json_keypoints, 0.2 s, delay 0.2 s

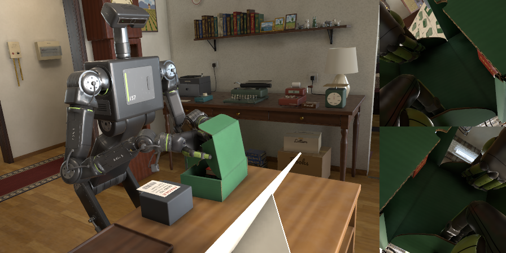R 515 -116 145, 98 -6 -18, 6 100 1, 0, tips 15 34 124, 21 47 124, 5 47 124, -12 47 122, -27 49 109. L 499 57 146, 95 25 -17, -25 97 -1, 0, tips 15 -30 124, 21 -44 123, 4 -44 124, -12 -47 121, -27 -49 109. Base. Camera 1059 -903 490, -60 76 -25, 79 60 -7
{"right": {"points": [397.1, -108.4, 167.4, 514.2, -125.8, 145.4, 515.5, -105.9, 145.6], "thumb": [15.5, 33.8, 123.6], "index": [21.3, 47.4, 124.4], "middle": [4.6, 47.1, 123.9], "ring": [-12.1, 47.5, 121.6], "little": [-27.3, 49.0, 109.2]}, "left": {"points": [384.4, 27.7, 167.3, 496.3, 67.0, 146.3, 501.3, 47.6, 146.5], "thumb": [14.5, -30.1, 124.2], "index": [21.4, -43.8, 123.4], "middle": [4.0, -44.0, 124.0], "ring": [-12.4, -47.3, 121.3], "little": [-27.1, -48.7, 109.1]}, "base": [0.0, 0.0, 0.000]}

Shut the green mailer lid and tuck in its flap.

{"right": {"points": [368.3, -110.3, 136.2, 485.3, -127.5, 113.4, 486.6, -107.5, 113.6], "thumb": [16.9, 48.1, 119.1], "index": [20.1, 39.4, 120.8], "middle": [4.7, 45.2, 122.9], "ring": [-12.0, 47.2, 121.5], "little": [-27.3, 48.9, 109.2]}, "left": {"points": [355.3, 23.5, 136.6, 467.3, 62.3, 114.8, 472.2, 42.8, 115.0], "thumb": [17.2, -47.3, 118.3], "index": [19.9, -37.5, 120.6], "middle": [4.2, -42.7, 123.4], "ring": [-12.4, -47.2, 121.3], "little": [-27.2, -48.6, 109.1]}, "base": [-0.1, 0.0, 0.000]}
